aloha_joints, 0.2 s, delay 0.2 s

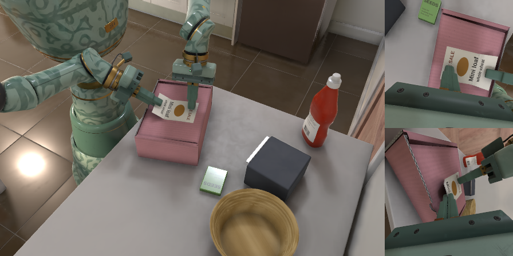R joints 40 47 -98 124 -7 -78 25, 376 -127 104, 83 25 -50, 48 14 87, 0. L joints 60 3 -78 71 83 -81 14, 465 -85 103, 10 -32 -94, -96 -28 0, 0. Torso joints 490. Base. Camera 797 -706 781, -31 59 -74, 88 47 0
[1.045, 0.058, -1.367, 1.236, 1.448, -1.412, 0.238, 0.00, 0.706, 0.825, -1.710, 2.165, -0.131, -1.357, 0.440, 0.00, 0.490, 0.000, 0.000, 0.000]

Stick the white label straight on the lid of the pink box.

[1.038, 0.054, -1.368, 1.223, 1.437, -1.397, 0.226, 0.00, 0.710, 0.826, -1.707, 2.166, -0.124, -1.355, 0.437, 0.00, 0.490, 0.000, 0.000, 0.000]
